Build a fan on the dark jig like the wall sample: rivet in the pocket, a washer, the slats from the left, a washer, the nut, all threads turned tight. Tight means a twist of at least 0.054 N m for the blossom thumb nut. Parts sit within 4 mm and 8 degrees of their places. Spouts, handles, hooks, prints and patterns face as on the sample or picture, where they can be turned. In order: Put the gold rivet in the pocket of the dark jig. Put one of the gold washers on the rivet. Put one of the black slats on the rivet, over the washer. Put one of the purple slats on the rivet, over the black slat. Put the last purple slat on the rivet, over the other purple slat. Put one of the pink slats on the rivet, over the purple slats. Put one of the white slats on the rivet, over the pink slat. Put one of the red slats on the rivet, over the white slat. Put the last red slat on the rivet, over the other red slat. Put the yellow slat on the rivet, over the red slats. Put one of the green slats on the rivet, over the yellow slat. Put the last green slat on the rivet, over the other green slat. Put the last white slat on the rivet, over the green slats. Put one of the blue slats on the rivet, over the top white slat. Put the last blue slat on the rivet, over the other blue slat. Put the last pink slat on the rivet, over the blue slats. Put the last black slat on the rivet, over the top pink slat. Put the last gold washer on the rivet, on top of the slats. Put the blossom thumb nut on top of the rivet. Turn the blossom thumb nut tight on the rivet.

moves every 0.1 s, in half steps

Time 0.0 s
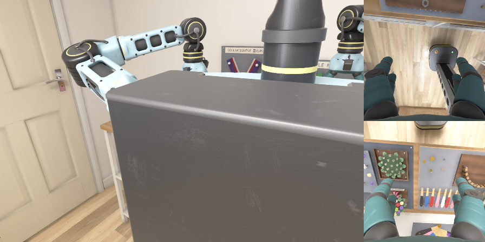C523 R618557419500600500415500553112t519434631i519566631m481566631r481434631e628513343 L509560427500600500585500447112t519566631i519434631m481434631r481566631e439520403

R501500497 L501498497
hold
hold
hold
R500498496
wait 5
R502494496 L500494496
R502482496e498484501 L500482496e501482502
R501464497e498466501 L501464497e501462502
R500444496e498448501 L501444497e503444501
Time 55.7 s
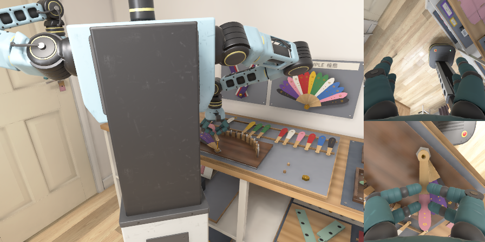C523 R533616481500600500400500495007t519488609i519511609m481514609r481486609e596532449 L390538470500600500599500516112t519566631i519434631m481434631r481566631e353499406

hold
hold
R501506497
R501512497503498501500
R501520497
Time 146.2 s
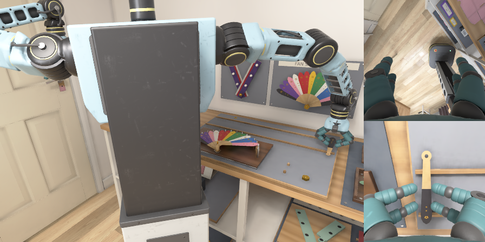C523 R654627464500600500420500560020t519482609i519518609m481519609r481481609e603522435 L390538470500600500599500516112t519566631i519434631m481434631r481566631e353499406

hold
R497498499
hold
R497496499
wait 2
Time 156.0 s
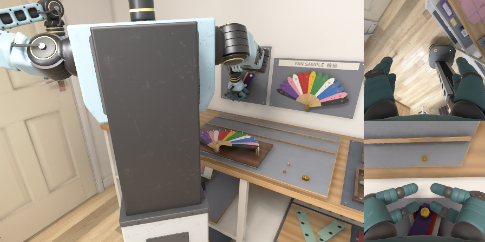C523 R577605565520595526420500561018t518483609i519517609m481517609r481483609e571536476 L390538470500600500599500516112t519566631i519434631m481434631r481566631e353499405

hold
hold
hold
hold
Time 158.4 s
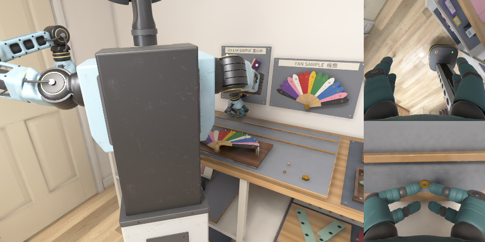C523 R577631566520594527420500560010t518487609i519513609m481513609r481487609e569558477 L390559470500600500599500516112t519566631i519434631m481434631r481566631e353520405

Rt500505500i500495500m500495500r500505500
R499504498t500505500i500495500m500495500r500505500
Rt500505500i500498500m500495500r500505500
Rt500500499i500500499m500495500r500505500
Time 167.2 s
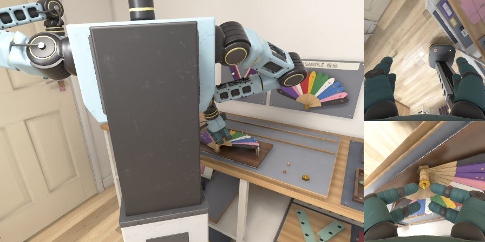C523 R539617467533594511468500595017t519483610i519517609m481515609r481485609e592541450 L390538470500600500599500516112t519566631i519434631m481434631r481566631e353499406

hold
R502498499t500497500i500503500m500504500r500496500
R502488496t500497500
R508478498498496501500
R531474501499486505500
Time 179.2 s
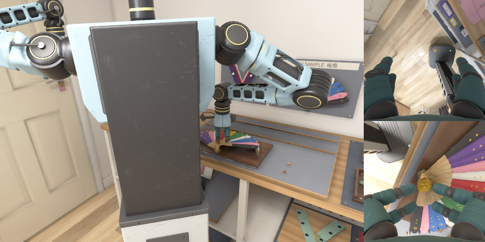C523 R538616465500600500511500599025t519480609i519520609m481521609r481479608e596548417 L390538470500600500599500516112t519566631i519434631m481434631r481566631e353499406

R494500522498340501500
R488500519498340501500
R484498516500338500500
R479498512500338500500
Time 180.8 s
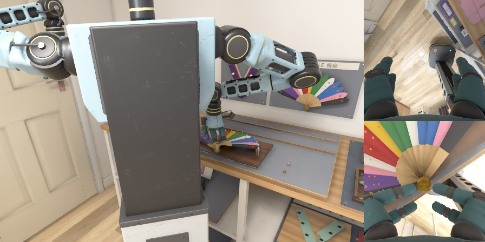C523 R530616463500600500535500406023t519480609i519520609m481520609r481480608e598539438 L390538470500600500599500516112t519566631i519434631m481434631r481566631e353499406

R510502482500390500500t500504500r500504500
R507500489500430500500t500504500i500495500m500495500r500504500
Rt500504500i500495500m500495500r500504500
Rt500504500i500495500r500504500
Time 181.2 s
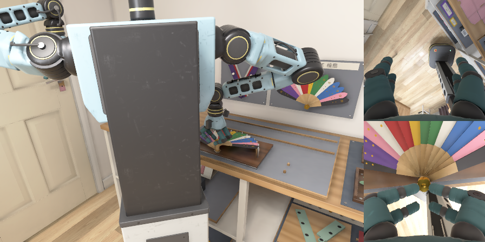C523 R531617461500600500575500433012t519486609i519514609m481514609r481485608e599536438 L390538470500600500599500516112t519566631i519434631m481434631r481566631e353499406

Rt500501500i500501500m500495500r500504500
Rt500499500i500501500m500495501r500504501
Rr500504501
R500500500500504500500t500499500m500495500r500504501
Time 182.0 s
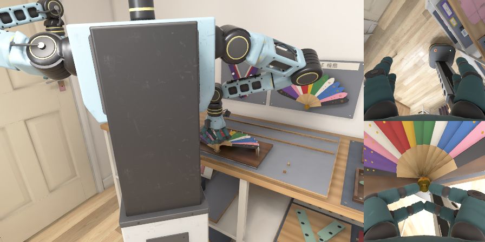C523 R530617462500600500561500421013t519485609i519514609m481506610r481493610e598538438 L390538470500600500599500516112t519566631i519434631m481434631r481566631e353499406

R493500520500636500500t500510492i500485489m500487487r500513487e491530489
R496500521500646500500t500512491i500483486m500485485r500515485
R502500522500648500500m500486487r500514487
R506500522500650500500
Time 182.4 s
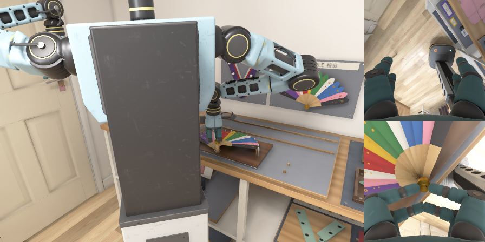C523 R529617466500600499490499400012t519486609i519514609m481504607r481494607e597542436 L390538470500600500599500516112t519566631i519434631m481434631r481566631e353499406

R510500522500650500500
R513500518502650499500
R518500515502650499500
R520500511502650499500
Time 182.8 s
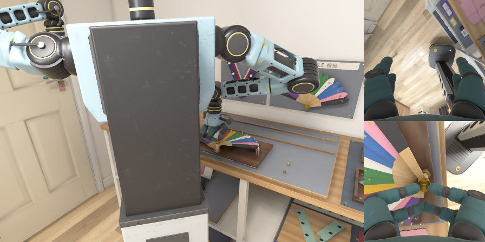C523 R531617469500600499428500431012t519486609i519514609m481504607r481494607e597543434 L390538470500600500599500516112t519566631i519434631m481434631r481566631e353499406

R525502506500650500500
R524500502500650500500e506498475
R526500496500650500500
R524500493500650500500
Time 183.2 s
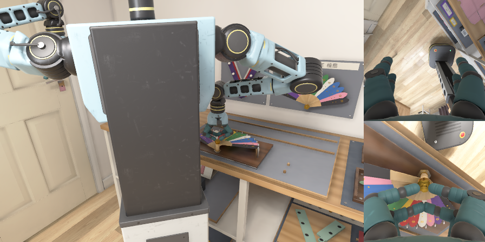C523 R535617470500600500401500515012t519486608i519514609m481504607r481494607e598543431 L390538470500600500599500516112t519566631i519434631m481434631r481566631e353499406

R523500489500650500500
R519500484500652500500e502506460
R517500481499652498500
R512500477499650498500
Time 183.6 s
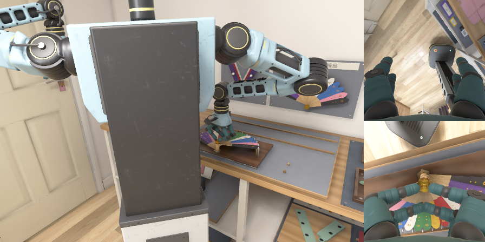C523 R538617468499600500443500582012t519486608i519514609m481504607r481494607e599543425 L390538470500600500599500516112t519566631i519434631m481434631r481566631e353499406

R508500474499650498500
R504500475501650497500
R498500473501650497500
R495500475501650497500
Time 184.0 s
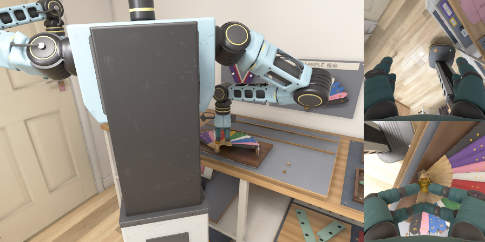C523 R538617464500600500521500598012t519486608i519514609m481504607r481494607e595549415 L390538470500600500599500516112t519566631i519434631m481434631r481566631e353499406

R489502477500650500500
R485500479500652500500
R481500483500652500500
R478500487499646498500
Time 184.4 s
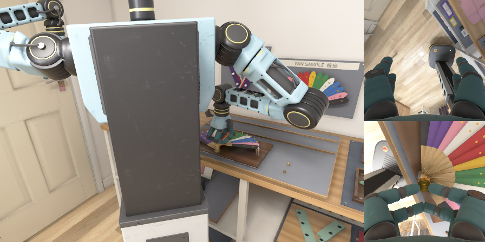C523 R536617461499600500586501552012t519486608i519514609m481504607r481494607e584560401 L390538470500600500599500516112t519566631i519434631m481434631r481566631e353499406

R479500492499628498500
R484500496500602500500t500509494i500486489m500490491r500511491
R489498497500566500500t500503498i500495497m500496497r500504497
R495496499500530500500t500499500i500501500m500501500r500499500
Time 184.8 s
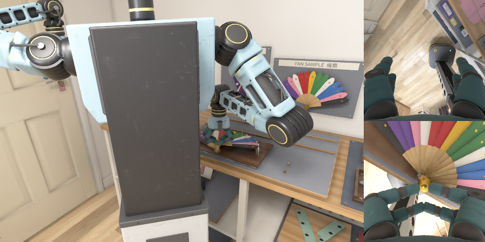C523 R534617460500600500600500493012t519486608i519514609m481504607r481494607e571568394 L390538470500600500599500516112t519566631i519434631m481434631r481566631e353499406

R502496499500488500500t500497500i500504500m500503500r500497500e514494508
R509496499500450500500t500494500i500506500m500505500r500495500
R515498503500408500500t500493500i500507500m500514500r500488500
R521500504500376500500t500496500i500504500m500513501r500489501
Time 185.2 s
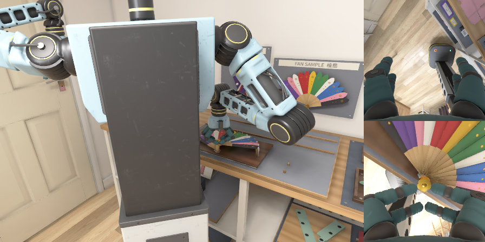C523 R534616460500600500599500510022t519481609i519519609m481510608r481488608e575566396 L390538470500600500599500516112t519566631i519434631m481434631r481566631e353499406

R524500509500354500500e601432568
R522500513501344502500m500505501
R517500518501340502500t500500501r500498501
R514500520499338503500
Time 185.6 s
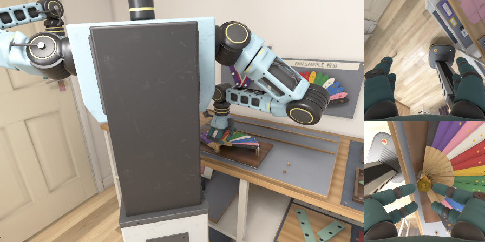C523 R538616462500600500561500579025t519479609i519520609m481520609r481480609e590555407 L390538470500600500599500516112t519566631i519434631m481434631r481566631e353499406

R509500523498338501500
R504498523498338501500
R500498523500338500500
R494498522500338500500
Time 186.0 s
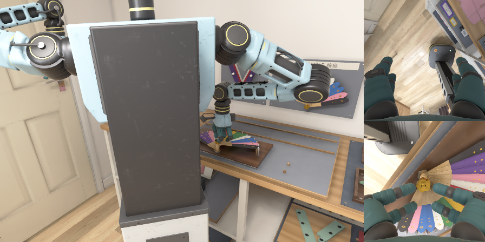C523 R538616466500600500478500598025t519479609i519520609m481520609r481480609e598545421 L390538470500600500599500516112t519566631i519434631m481434631r481566631e353499406

R489500520500338500500
R484500516500338500500
R479498512499338503500
R476498507499338503500
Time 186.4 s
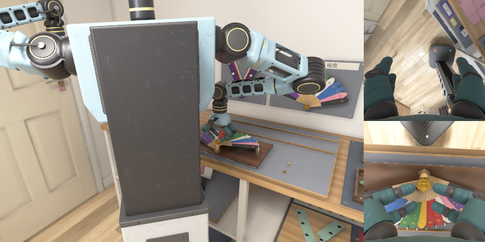C523 R536616469500600500411500545025t519479609i519520609m481520609r481480609e598542430 L390538470500600500599500516112t519566631i519434631m481434631r481566631e353499406

R475498501500338500500
R475500496500338500500
R476500491500338500500
R477500485500338500500
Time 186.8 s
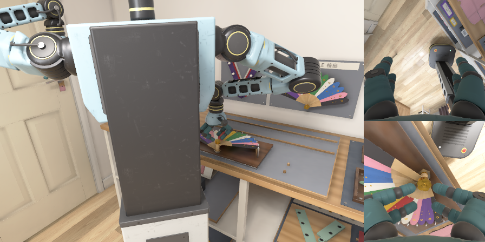C523 R532616469500600500408500461025t519479609i519520609m481520609r481480609e597543434 L390538470500600500599500516112t519566631i519434631m481434631r481566631e353499406

R482498481500338500500
R487498478500338500500
R492498475498338501500
R496500474498338501500
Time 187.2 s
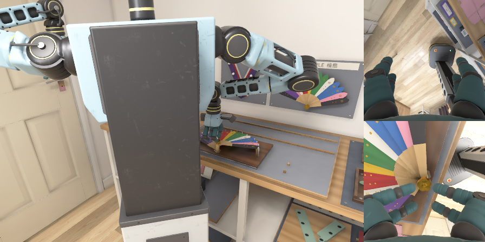C523 R529616466500600500472500404025t519479609i519520609m481520609r481480609e597542437 L390538470500600500599500516112t519566631i519434631m481434631r481566631e353499406

R503502473501338502500
R507504473501342502500t500505500i500495500m500495500r500505500
R509502476501362502500
R510502482500390500500t500505500i500495500m500495500r500505500
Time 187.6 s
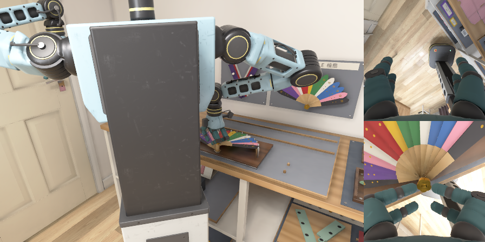C523 R530617463500600500553500415019t519482609i519518609m481517609r481483609e598538438 L390538470500600500599500516112t519566631i519434631m481434631r481566631e353499406

R507500489500428500500t500505500i500495500m500495500r500505500
Rt500505500i500495500m500495500r500505500
Rt500500499i500495500m500495500r500505500
Ri500499500m500495500r500505500
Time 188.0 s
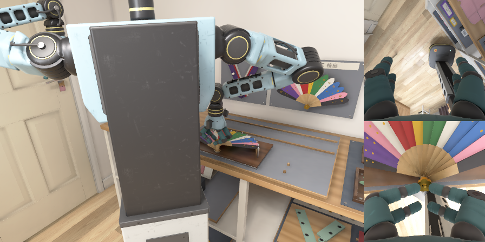C523 R531617461500600500577500436012t519486610i519514610m481512609r481488609e599536438 L390538470500600500599500516112t519566631i519434631m481434631r481566631e353499406

Rt500499499i500500499m500495500r500505500
Rm500495500r500505500
R500500500500504500500i500501500m500495500r500505500
R498500501500524500500t500502499i500496498m500497498r500503497
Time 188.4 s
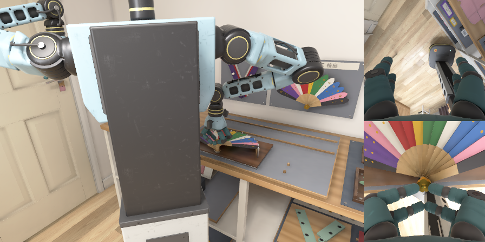C523 R531617461500600500577500436013t519485609i519514609m481507609r481493610e599536438 L390538470500600500599500516112t519566631i519434631m481434631r481566631e353499406

R496500505500548500500t500507495i500489493m500491492r500509492
R492500510500586500500t500511492i500483488m500486486r500514486
R490500515500616500500t500512491i500482486m500486486r500515486e491530493
R492500518500636500500m500487488
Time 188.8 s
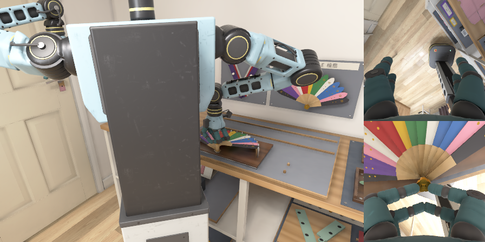C523 R530617463500600500548500412012t519485609i519513609m481505607r481495607e598538438 L390538470500600500599500516112t519566631i519434631m481434631r481566631e353499406

R494502522500646500500r500513488
R500502523500648500500
R504500523500650500500
R510500522500650500500
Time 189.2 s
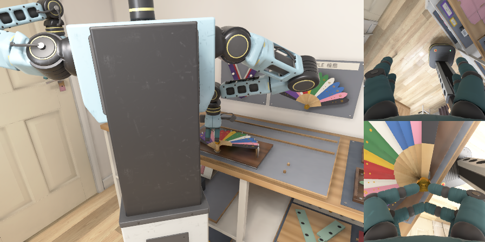C523 R529617466500600500472500404012t519485609i519513609m481505607r481495607e597542436 L390538470500600500599500516112t519566631i519434631m481434631r481566631e353499406

R516500519500652500500
R519502517500652500500e500508481
R522502513500650500500
R523502507502650499500
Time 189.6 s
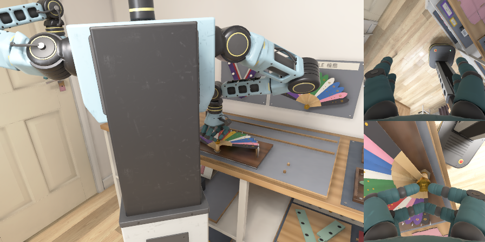C523 R532617469499600499411499455012t519485609i519513609m481505607r481495607e597543434 L390538470500600500599500516112t519566631i519434631m481434631r481566631e353499406

R524500502501650497500
R526500496501650497500
R525502492500650500500
R523500489500650500500e506496466
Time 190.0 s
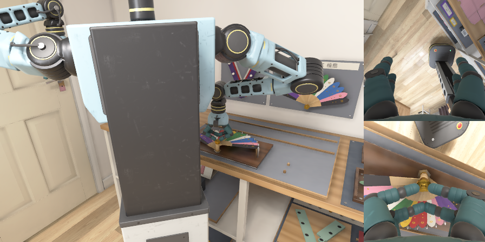C523 R535617470500600500406500534012t519485608i519513609m481505607r481495607e598543430 L390538470500600500599500516112t519566631i519434631m481434631r481566631e353499406

R520500483500652500500
R518500480500652500500
R515500477501652497500
R508500474499650498500
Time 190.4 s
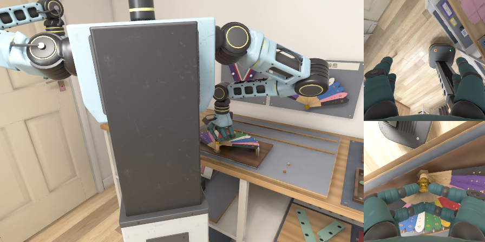C523 R538617467499600500461500592012t519485609i519513609m481505607r481495607e599543424 L390538470500600500599500516112t519566631i519434631m481434631r481566631e353499406

R504500475499650498500e471550424
R498502473500650500500e459560415
R494502474502652499500e446566413
R489500477501652497500
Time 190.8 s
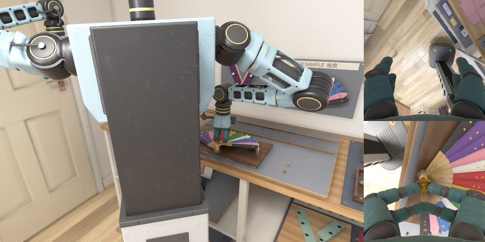C523 R538617464499600500540500592012t519485609i519513609m481505607r481495607e594551411 L390538470500600499599500516112t519566631i519434631m481434631r481566631e353499406

R485500479499650498500
R481500483499650498500
R478502487500646500500
R479502492500628500500
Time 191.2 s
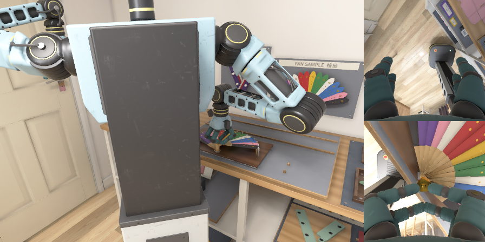C523 R536617461500600500590500543012t519485608i519513609m481505607r481495607e581562399 L390538470500600500599500516112t519566631i519434631m481434631r481566631e353499406

R483500494500602500500t500509494i500486489m500490492r500510491e424542461
R487498498500566500500t500503498i500495497m500496497r500504497e451526480
R493496500500530500500t500499500i500501500m500501500r500499500
R500496500500490500500t500497500i500504500m500503500r500497500
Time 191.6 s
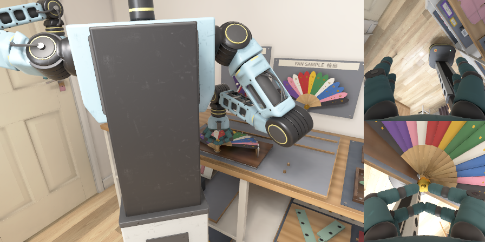C523 R534617460500600500600500491012t519485609i519513609m481505607r481494607e571567394 L390538470500600500599500516112t519566631i519434631m481434631r481566631e353499406

R507496500500452500500t500494500i500506500m500505500r500495500
R514498501500412500500t500493500i500507500m500512500r500487500
R521500504500378500500t500497500m500512501r500488501e589444552
R523500507500356500500e597432566
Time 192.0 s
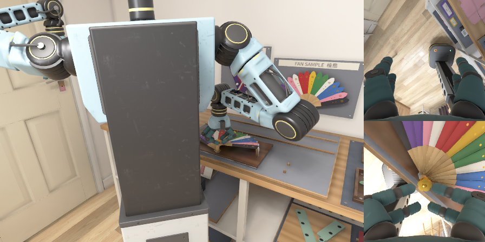C523 R535616461500600500596500526025t519479609i519520609m481515608r481484608e579563398 L390538470500600500599500516112t519566631i519434631m481434631r481566631e353499406

R523500512498346501500m500505501e596426576
R519500517499344503500e584424583
R515500521499344503500
R509498523501344502500
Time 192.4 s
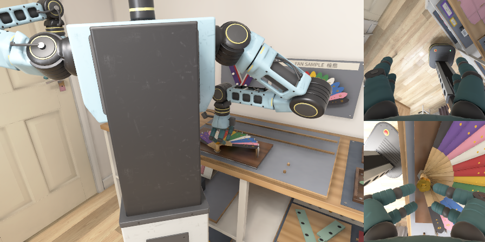C523 R538617463500600500545500589025t519479609i519521609m481520609r481480609e593552411 L390538470500600500599500516112t519566631i519434631m481434631r481566631e353499406

R504498523500342500500
R500498523500342500500
R494500522500342500500
R491500519500342500500
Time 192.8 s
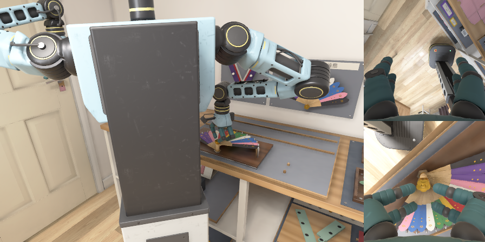C523 R538617467500600500472500596025t519480609i519521609m481520609r481480609e598543424 L390538470500600500599500516112t519566631i519434631m481434631r481566631e353499406

R486500515498342501500
R482498513498342501500
R477498509498342501500
R477498504500342500500
